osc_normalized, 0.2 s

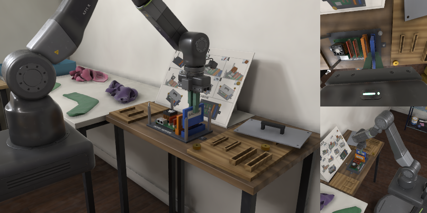R 557 -102 102, 0 1 -100, 7 -100 -1, 8. Base. Camera -114 -820 446, 56 76 -32, 80 -60 -2

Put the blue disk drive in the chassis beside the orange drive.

[0.000, 0.001, -0.009, 0.000, 0.000, 0.000, 0.88, 0.000, 0.000, 0.000]
